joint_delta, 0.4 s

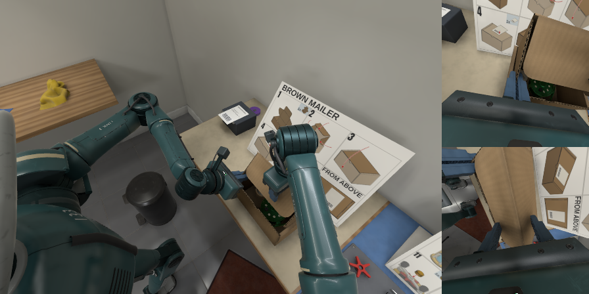R joints 94 18 -76 77 -96 103 -32, 538 -70 1009, 12 -1 -99, 99 1 12, 62. L joints 88 26 -96 120 -148 91 98, 501 49 948, 81 0 -59, 1 -100 1, 2. Torso joints 336. Base. Camera 279 -202 1502, 32 55 -77, 83 -55 -5

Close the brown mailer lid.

R499503499507496498504484 L500500499501496500502498 B500500500
